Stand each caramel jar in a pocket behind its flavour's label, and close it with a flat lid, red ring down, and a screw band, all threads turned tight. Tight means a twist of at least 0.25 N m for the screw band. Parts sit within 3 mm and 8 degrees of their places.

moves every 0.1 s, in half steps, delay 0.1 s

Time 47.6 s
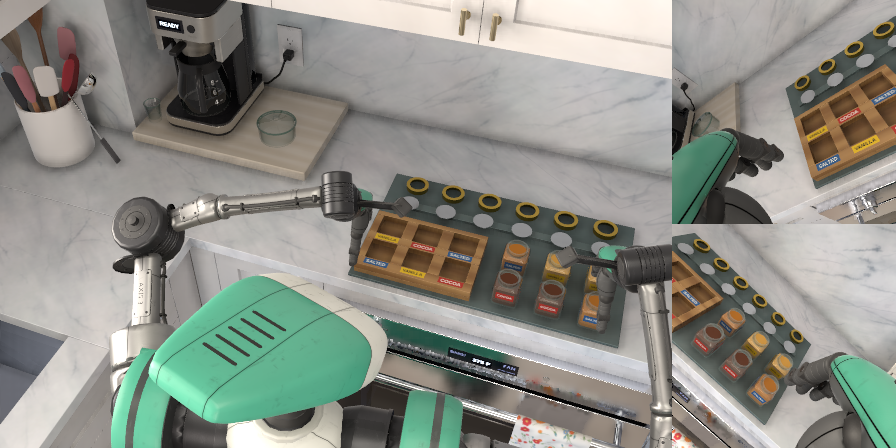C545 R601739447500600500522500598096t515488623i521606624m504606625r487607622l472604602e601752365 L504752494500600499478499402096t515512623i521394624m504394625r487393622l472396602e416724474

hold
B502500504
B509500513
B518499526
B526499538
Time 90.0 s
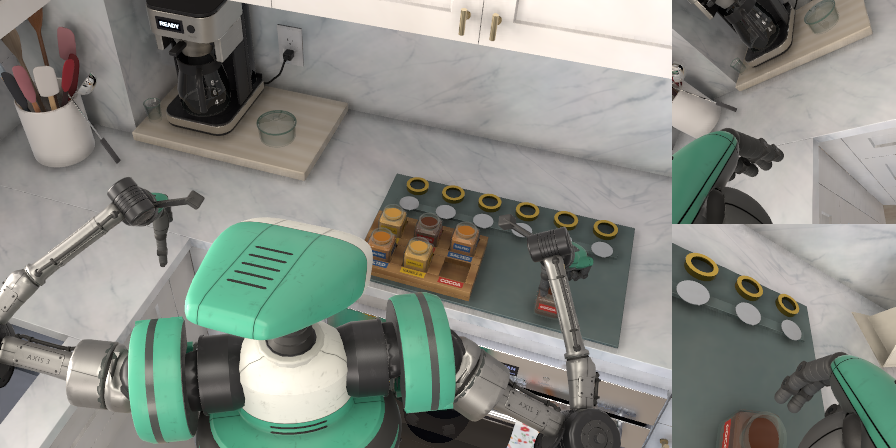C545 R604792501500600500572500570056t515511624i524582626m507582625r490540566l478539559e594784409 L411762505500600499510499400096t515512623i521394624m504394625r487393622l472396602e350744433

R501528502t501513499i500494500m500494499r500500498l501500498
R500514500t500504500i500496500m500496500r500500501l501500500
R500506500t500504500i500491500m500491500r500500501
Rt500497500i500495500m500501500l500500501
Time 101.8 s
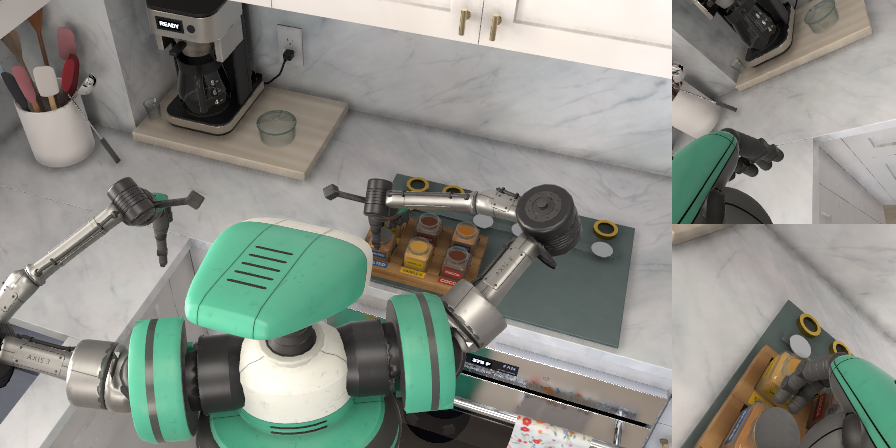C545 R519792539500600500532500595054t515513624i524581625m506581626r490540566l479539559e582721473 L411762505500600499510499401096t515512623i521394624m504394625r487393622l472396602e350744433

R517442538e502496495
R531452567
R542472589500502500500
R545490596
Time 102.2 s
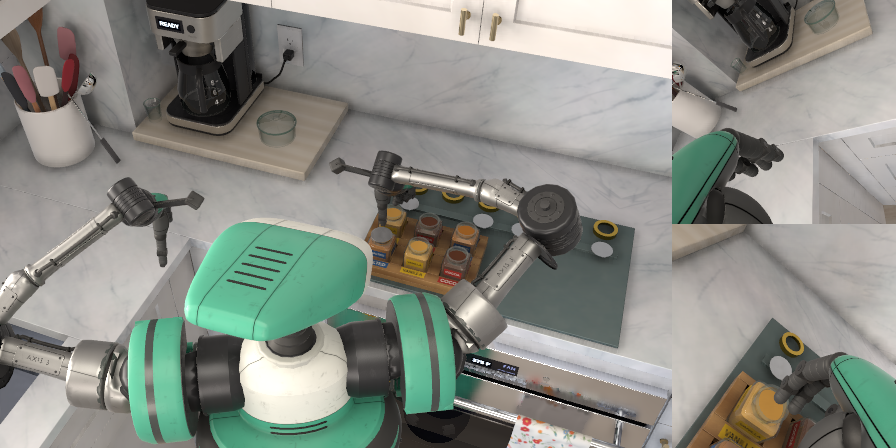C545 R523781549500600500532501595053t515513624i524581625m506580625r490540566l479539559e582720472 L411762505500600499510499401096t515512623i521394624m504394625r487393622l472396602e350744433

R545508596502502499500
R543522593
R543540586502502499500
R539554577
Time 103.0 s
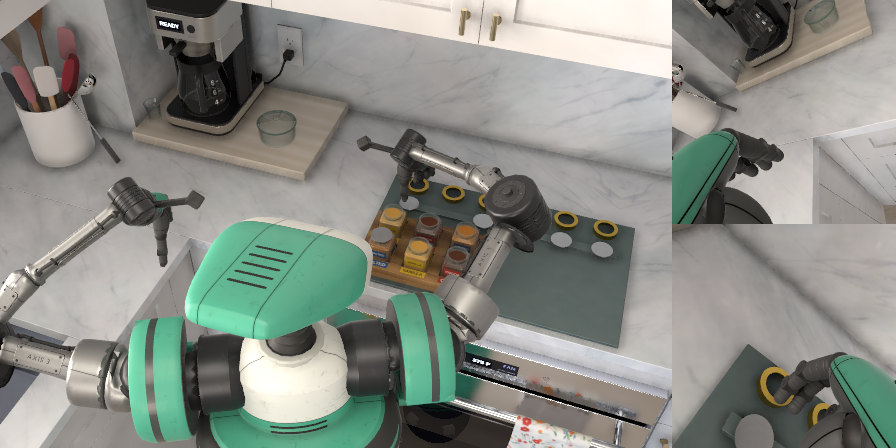C545 R536796580500600499534501594053t515513624i524581625m506580625r490540566l479539559e573727485 L411762505500600499510499401096t515512623i521394624m504394625r487393622l472396602e350744433

R502524499e503514503
R499510498
hold
hold
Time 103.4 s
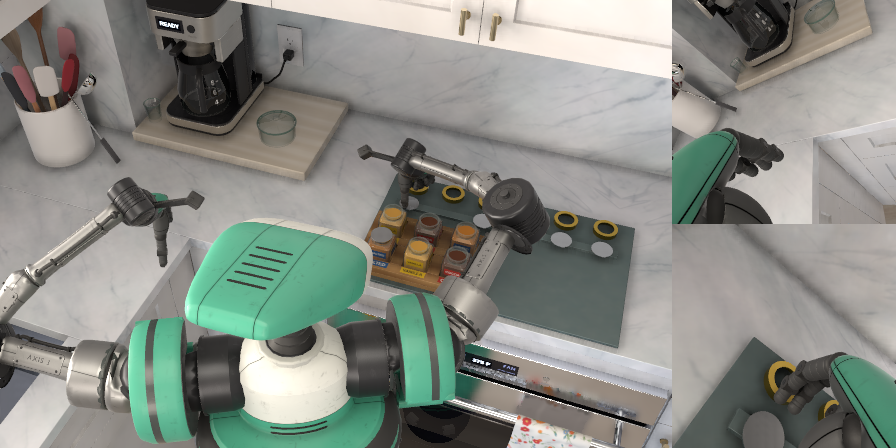C545 R537801581500600500534500594053t515513624i524581625m506580625r490540566l479539559e572730487 L411762505500600499510499401096t515512623i521394624m504394625r487393622l472396602e350744433

R501516504500502500500
R505532507
R505536507
R503528503
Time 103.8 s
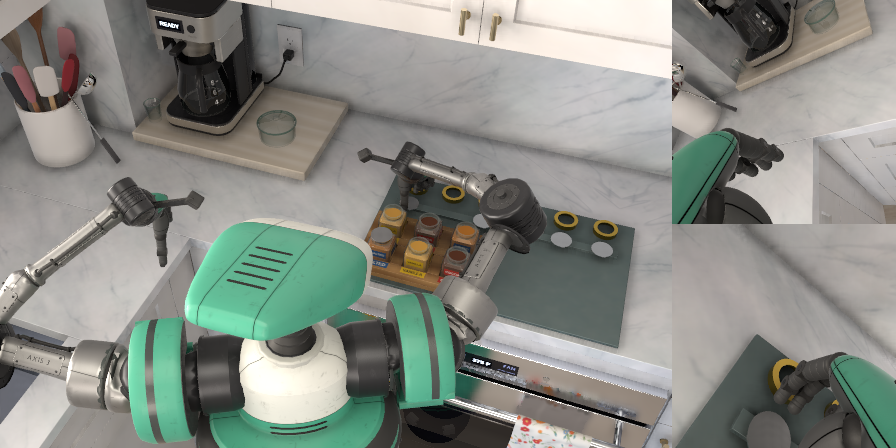C545 R537805582500600500535500594053t515513624i524581625m506580625r490540566l479539559e571731488 L411762505500600499510499401096t515512623i521394624m504394625r487393622l472396602e350744433

R500516500
R499508498
hold
hold
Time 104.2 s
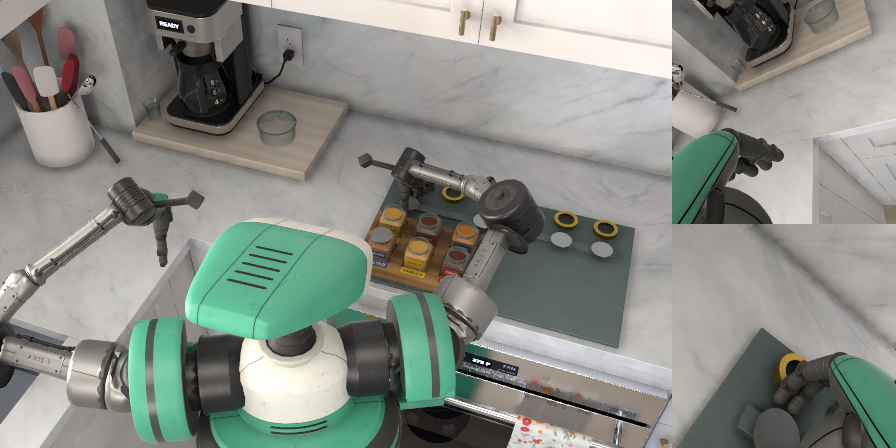C545 R537808582500600500535500594053t515513624i524581625m506580625r490540566l479539559e571732489 L411762505500600499510499401096t515512623i521394624m504394625r487393622l472396602e350744433

Rt500503500i500497500m500498500
Rt500505500i500495500m500496500
Rt500505500m500496500
Rt500504500i499495500m500496500
Rt500504500i500496500m500496500
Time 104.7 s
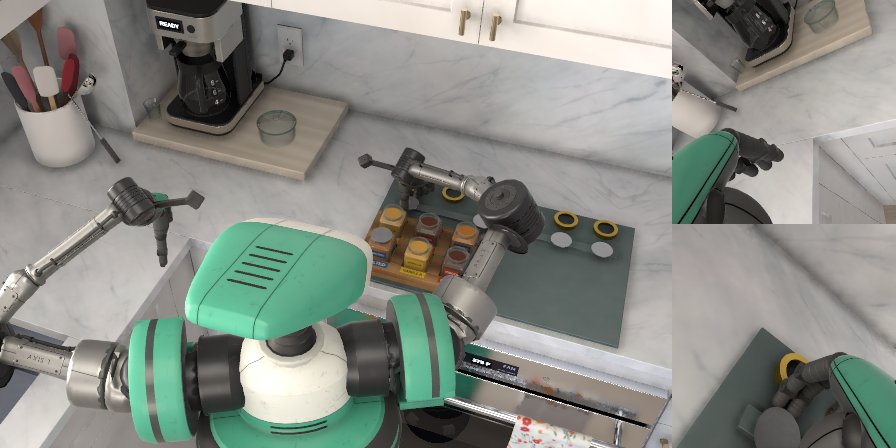C545 R537808582500600500535500594045t515517624i524576625m506577625r490540566l479539559e571732489 L411762505500600499510499401096t515512623i521394624m504394625r487393622l472396602e350744433

Rt500499500i500501500m501500500
R500494500t500501500i500501500r500500499
R499470498t500501500m500501500l500500499
R498440494i500499500m500499500
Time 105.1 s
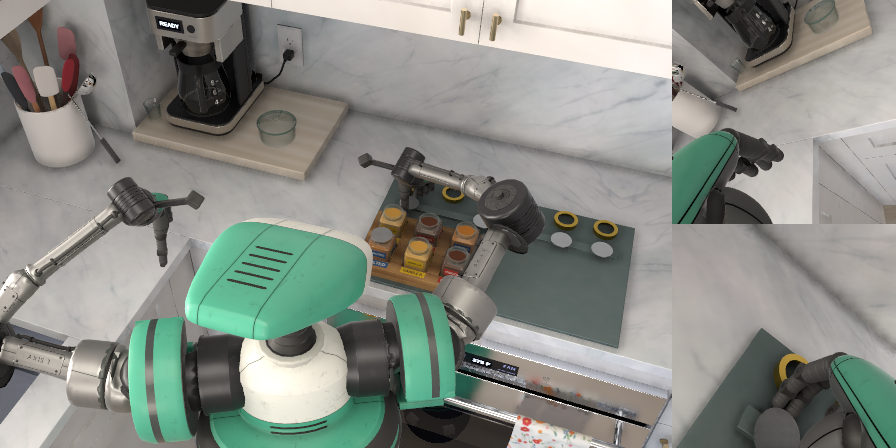C545 R537808582500600500535500594044t515517624i524576625m507576625r490540566l479539559e571732489 L411762505500600499510499401096t515512623i521394624m504394625r487393622l472396602e350744433

R492412486
R484400472r500501499
R473406448
R464426430t500502500
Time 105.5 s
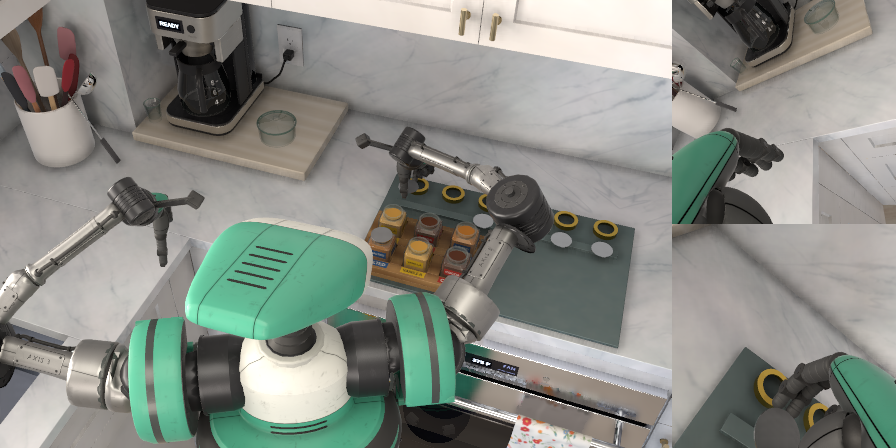C545 R535790578500600500535500594044t515517624i524575625m507576625r490540565l479539559e573726484 L411762505500600499510499401096t515512623i521394624m504394625r487393622l472396602e350744433

R460458421e525482466
R462488425
R470512441
R480520461
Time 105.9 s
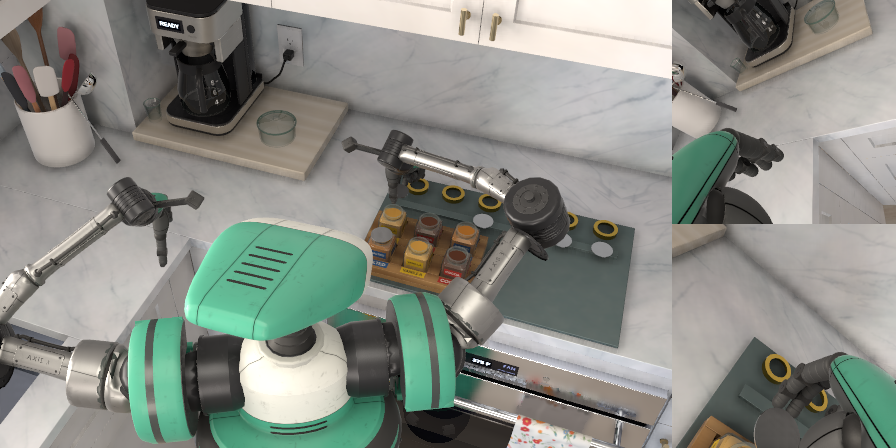C545 R528782562500600501535499594043t515517624i524575625m507576625r490541564l479539559e578721477 L411762505500600499510499401096t515512623i521394624m504394625r487393622l472396602e350744433

R490516480
hold
hold
hold
R499512496
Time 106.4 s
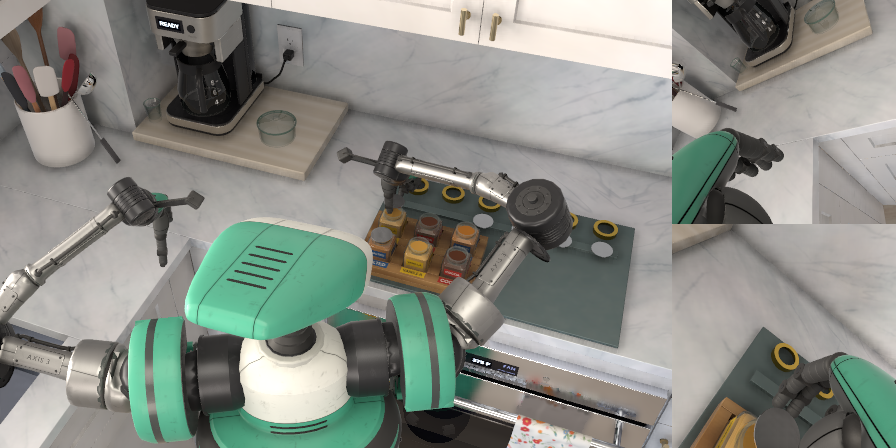C545 R526785559500600500535500594043t515517624i524575625m507576625r490541564l479539559e579721476 L411762505500600499510499401096t515512623i521394624m504394625r487393622l472396602e350744433

R498524494
R499530496
R499526498
R500520500
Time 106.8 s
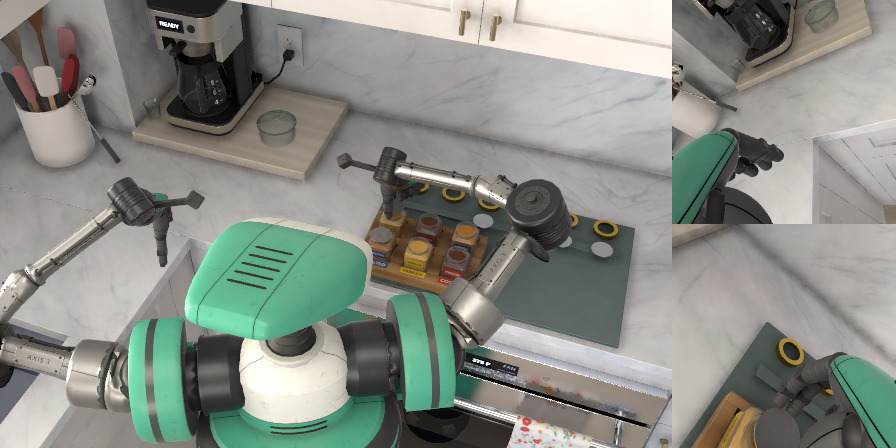C545 R526790558500600500535500594043t515517624i524575625m507576625r490541564l479539559e579722477 L411762505500600499510499401096t515512623i521394624m504394625r487393622l472396602e350744433

R500514500t500501500
hold
Rt500499500i500501500m500501500
Rt500498500i500502500m500502500
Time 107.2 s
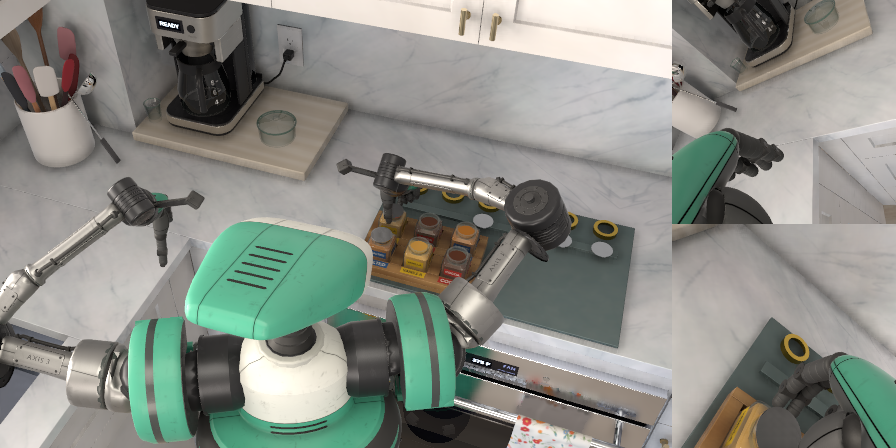C545 R526792558500600500535500594043t515517625i524575625m507576625r490541564l479539559e579723478 L411762505500600499510499401096t515512623i521394624m504394625r487393622l472396602e350744433

Rt500497500i500503500m500503500
Rt500496500i500504500m500504500
Ri500504500r500500501l500500501
hold
hold
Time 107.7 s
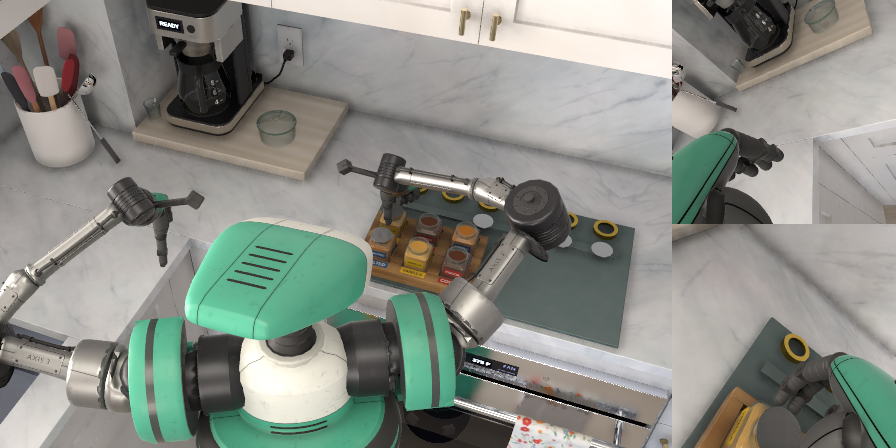C545 R526792558500600500535500594052t515514624i524580625m507580625r491541564l479539559e579723478 L411762505500600499510499401096t515512623i521394624m504394625r487393622l472396602e350744433

Rr500500501
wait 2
R504472500
R513446501
R545440504
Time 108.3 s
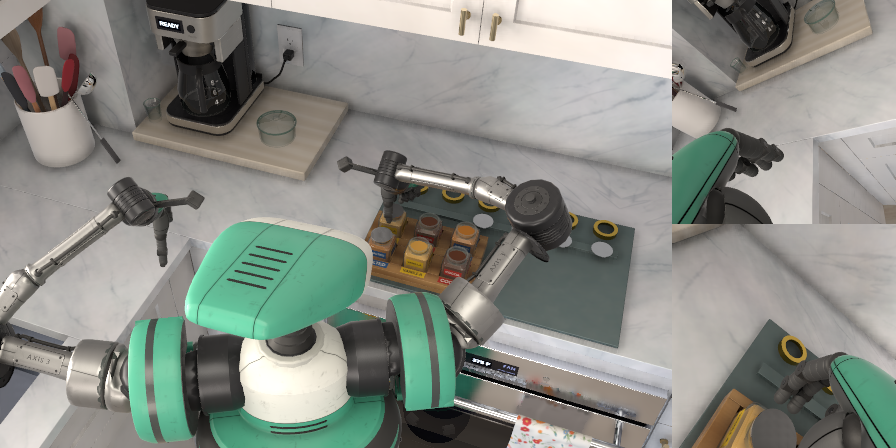C545 R526789558500600500535500594053t515513624i524581625m507581625r491541566l479539559e579723477 L411762505500600499510499401096t515512623i521394624m504394625r487393622l472396602e350744433

R580456507
R603480511500498500500
R613502513
R611518514e543544461
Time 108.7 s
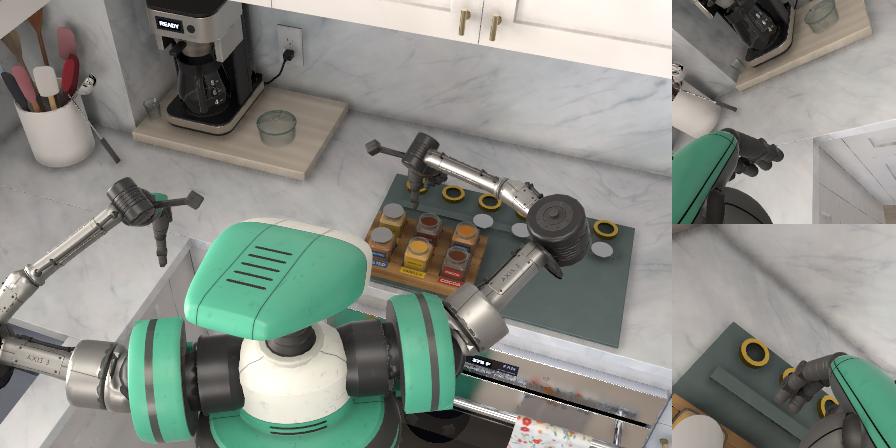C545 R543782560500600500534500594053t515513624i524581625m507581625r491541566l479539559e586724470 L411762505500600499510499401096t515512623i521394624m504394625r487393622l472396602e350744433

R610528512
R605536510502498499500
R601544509
R585552507
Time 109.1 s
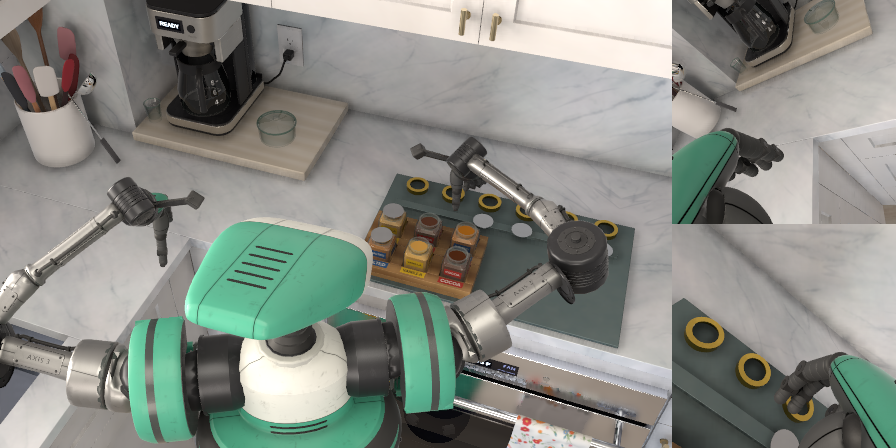C545 R566788563500600500533500594053t515513624i524581625m507581625r491541566l479539559e594733462 L411762505500600499510499401096t515512623i521394624m504394625r487393622l472396602e350744433

R565554506
R540550503
R520542503
R506526500
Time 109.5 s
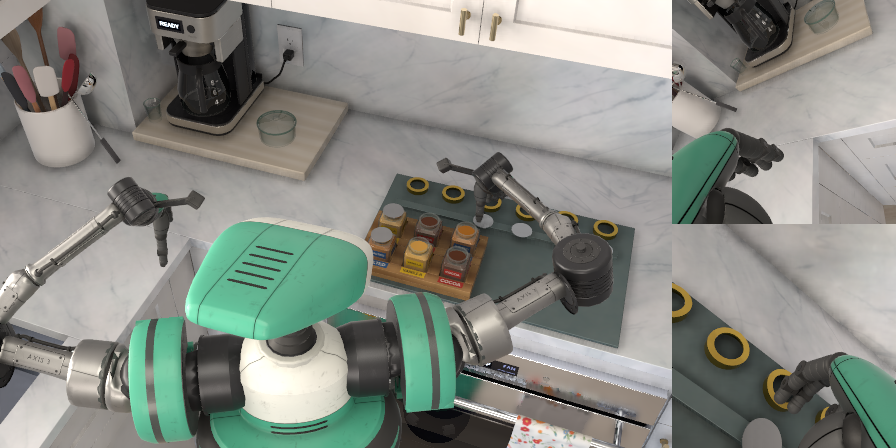C545 R578799565500600500533500594053t515513624i524581625m507581625r491541566l479539559e597738460 L411762505500600499510499401096t515512623i521394624m504394625r487393622l472396602e350744433

hold
hold
hold
R503516503
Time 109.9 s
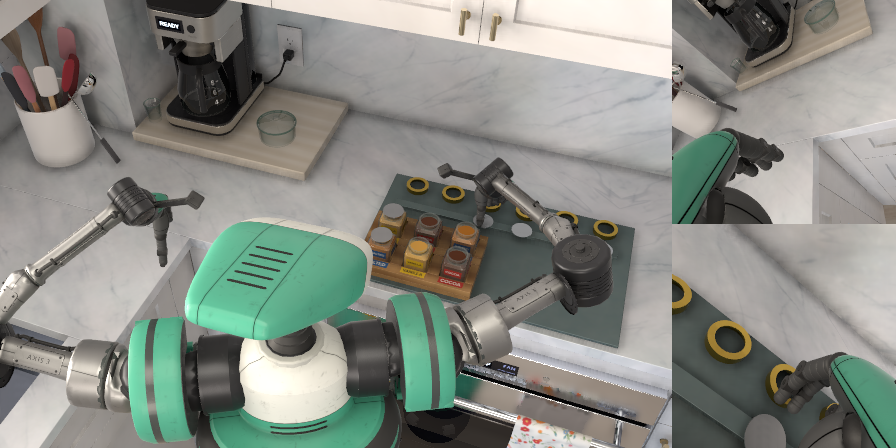C545 R579801565500600500533500594053t515513624i524581625m507581625r491541566l479539559e597739460 L411762505500600499510499401096t515512623i521394624m504394625r487393622l472396602e350744433

R509532505499502503500
R508536503
R503526501500500500500
R500516500
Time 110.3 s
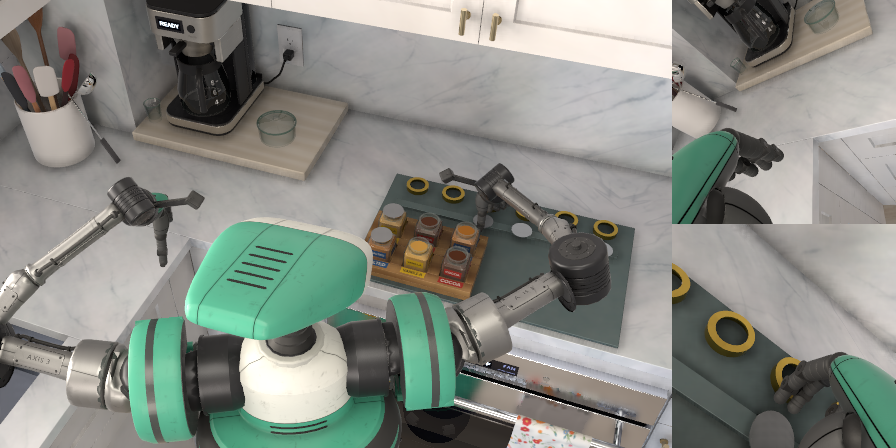C545 R580807565499600500534501594053t515513624i524581625m507581625r491541566l479539559e596739462 L411762505500600499510499401096t515512623i521394624m504394625r487393622l472396602e350744433

hold
hold
R500500500
Rt500505500i500495500m500495500
hold
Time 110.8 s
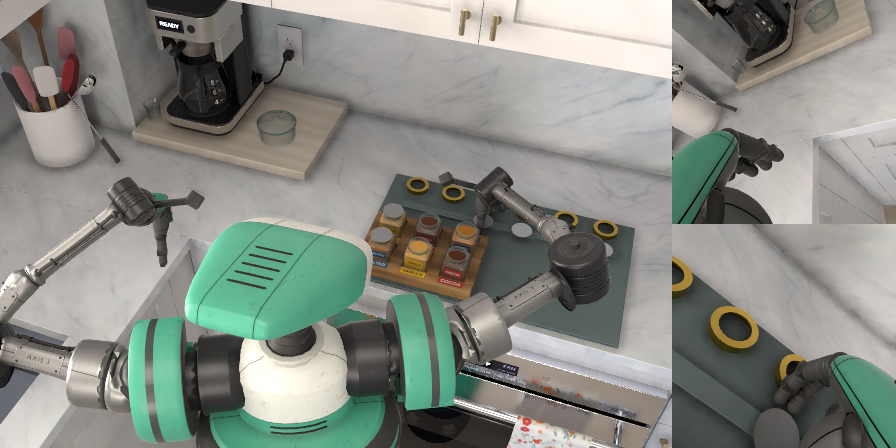C545 R580808566500600500534500594053t515513624i524581625m507581625r491541566l479539559e596739462 L411762505500600499510499401096t515512623i521394624m504394625r487393622l472396602e350744433

Rt500505500i500495500m500495500
Rt500504500i500495500m500495500
Rt500500499i499500500m500499500
Rr499500499
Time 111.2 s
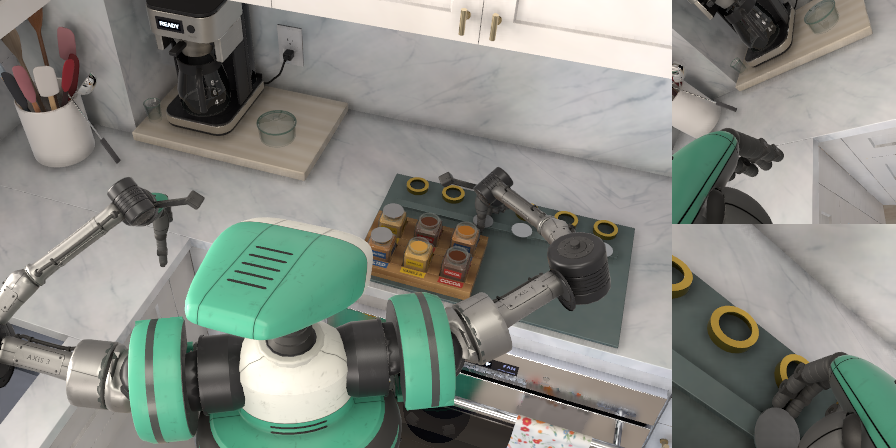C545 R580808566500600500534500594043t515517625i524575625m507575625r491541566l479539559e596739462 L411762505500600499510499401096t515512623i521394624m504394625r487393622l472396602e350744433

R499484498t500501500l500500499
R497460499t500502500i500499500
R491434495r500500499
R482418488e507494480
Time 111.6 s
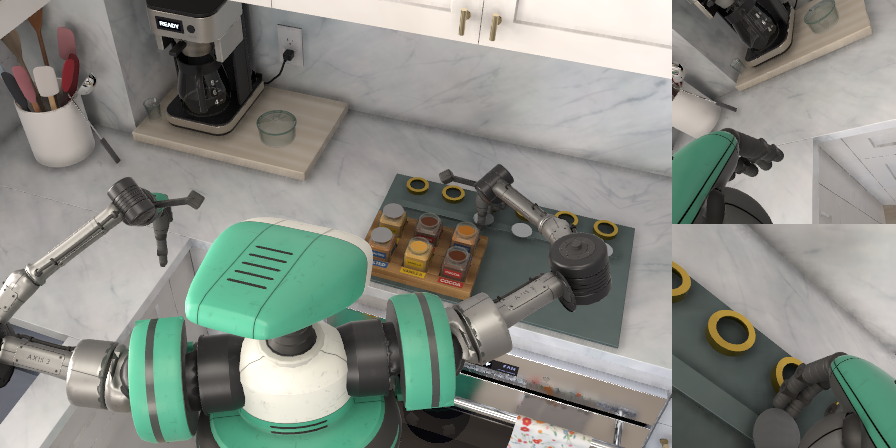C545 R580805565500600500534500594044t515517624i523576625m507576625r490540565l479539559e596739461 L411762505500600499510499401096t515512623i521394624m504394625r487393622l472396602e350744433

R469412476m500499500e509500479
R456418466e508496477
R444430458
R432448449
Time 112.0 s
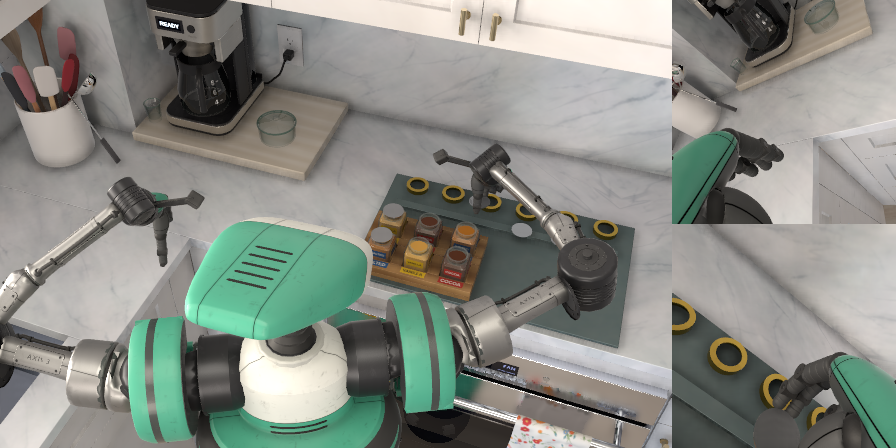C545 R574788561500600500534500594044t515517624i523575625m507576626r490540564l479539559e598738457 L411761505500600499510499401096t515512623i521394624m504394625r487393622l472396602e350744433

R426464443
R422480439
R419492437
R419502437
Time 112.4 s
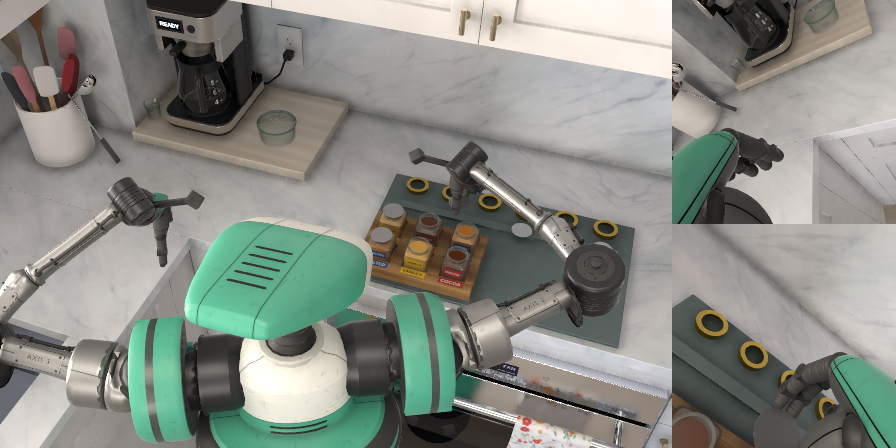C545 R557779547500600501534499594044t515517624i523575625m507576626r490540564l479539559e599737453 L411762505500600499510499401096t515512623i521394624m504394625r487393622l472396602e350744433

R422512440
R432518448
R447522459
R462522470
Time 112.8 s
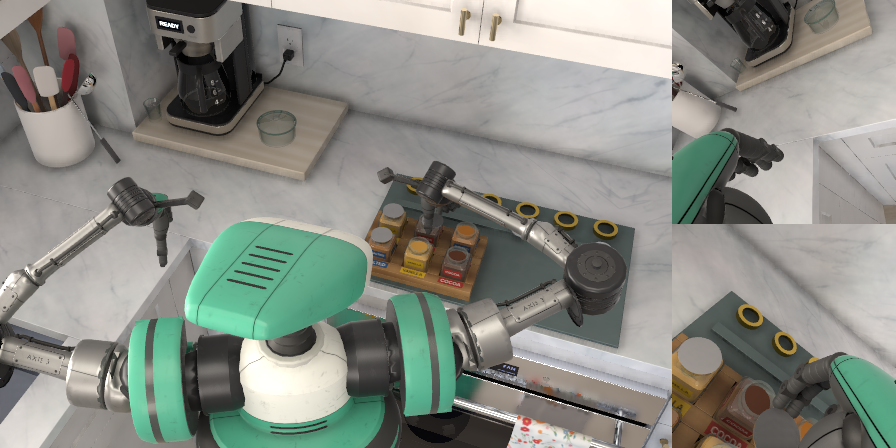C545 R544781537500600501534499594044t515517624i523575625m507576626r490540564l479539559e599736454 L411762505500600499510499401096t515512623i521394624m504394625r487393622l472396602e350744433

R477518481
hold
hold
hold
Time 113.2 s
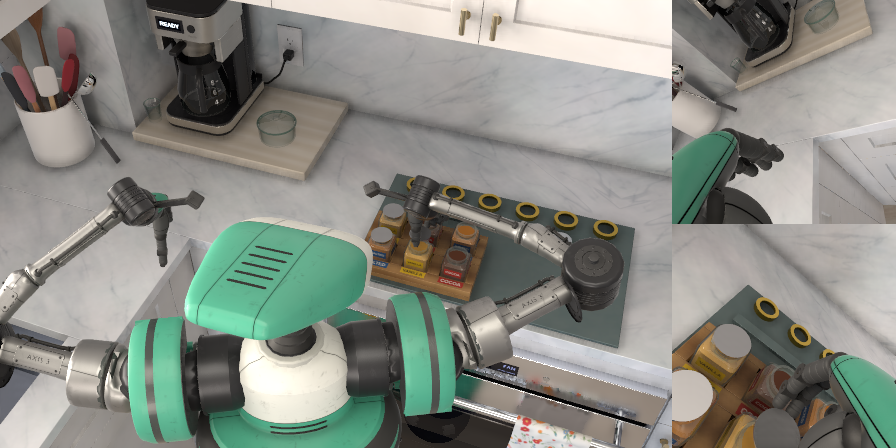C545 R539785532500600500534500594044t515517624i523575625m507576626r490540564l479539559e598735455 L411762505500600499510499401096t515512623i521394624m504394625r487393622l472396602e350744433

R499512496502500506500
R498524494504500509500
R500530494
R501528497
